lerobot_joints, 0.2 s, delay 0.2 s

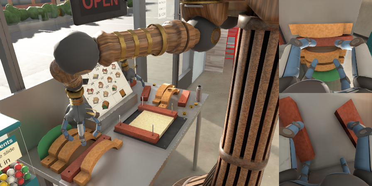R joints 34 66 -94 58 62 -84 -91, 790 -352 47, -8 -23 -97, -50 85 -16, 185, tips 0 -102 179, 102 0 179, 0 102 179, -104 1 179. L joints 69 94 -120 112 82 -60 -1, 566 429 156, 0 0 -100, -71 71 0, 90, tips 0 55 179, 54 0 179, 0 -55 179, -55 1 179. Torso joints 458. Base. Camera -125 1025 787, 47 -77 -43, -86 -50 -4
{"right_j1.pos": 34.1, "right_j2.pos": 65.9, "right_j3.pos": -94.2, "right_j4.pos": 57.9, "right_j5.pos": 61.7, "right_j6.pos": -84.4, "right_j7.pos": -90.8, "right_grip.pos": 95, "right_thumb_x.pos": 0.0, "right_thumb_y.pos": -102.4, "right_thumb_z.pos": 178.9, "right_index_x.pos": 101.8, "right_index_y.pos": 0.2, "right_index_z.pos": 178.8, "right_middle_x.pos": 0.1, "right_middle_y.pos": 102.5, "right_middle_z.pos": 178.9, "right_ring_x.pos": -104.0, "right_ring_y.pos": 0.8, "right_ring_z.pos": 178.6, "left_j1.pos": 69.0, "left_j2.pos": 94.4, "left_j3.pos": -120.0, "left_j4.pos": 112.0, "left_j5.pos": 82.3, "left_j6.pos": -60.4, "left_j7.pos": -1.2, "left_grip.pos": 46, "left_thumb_x.pos": 0.0, "left_thumb_y.pos": 54.6, "left_thumb_z.pos": 178.9, "left_index_x.pos": 54.4, "left_index_y.pos": 0.0, "left_index_z.pos": 178.7, "left_middle_x.pos": -0.1, "left_middle_y.pos": -54.6, "left_middle_z.pos": 179.0, "left_ring_x.pos": -55.4, "left_ring_y.pos": 0.5, "left_ring_z.pos": 179.0, "t1.pos": 458.0, "forward.pos": 0.0, "left.pos": 0.0, "turn_left.pos": 0.0}

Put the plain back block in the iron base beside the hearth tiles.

{"right_j1.pos": 38.3, "right_j2.pos": 65.5, "right_j3.pos": -95.2, "right_j4.pos": 62.8, "right_j5.pos": 60.6, "right_j6.pos": -85.3, "right_j7.pos": -89.8, "right_grip.pos": 95, "right_thumb_x.pos": 0.0, "right_thumb_y.pos": -102.7, "right_thumb_z.pos": 178.9, "right_index_x.pos": 101.9, "right_index_y.pos": 0.2, "right_index_z.pos": 178.8, "right_middle_x.pos": 0.1, "right_middle_y.pos": 102.5, "right_middle_z.pos": 178.9, "right_ring_x.pos": -100.5, "right_ring_y.pos": -1.0, "right_ring_z.pos": 179.4, "left_j1.pos": 69.0, "left_j2.pos": 94.4, "left_j3.pos": -120.0, "left_j4.pos": 112.1, "left_j5.pos": 82.3, "left_j6.pos": -60.4, "left_j7.pos": -1.1, "left_grip.pos": 46, "left_thumb_x.pos": 0.0, "left_thumb_y.pos": 54.5, "left_thumb_z.pos": 178.9, "left_index_x.pos": 54.2, "left_index_y.pos": 0.0, "left_index_z.pos": 178.7, "left_middle_x.pos": 0.3, "left_middle_y.pos": -55.0, "left_middle_z.pos": 178.4, "left_ring_x.pos": -55.3, "left_ring_y.pos": 0.4, "left_ring_z.pos": 179.0, "t1.pos": 458.0, "forward.pos": 0.0, "left.pos": 0.0, "turn_left.pos": 0.0}
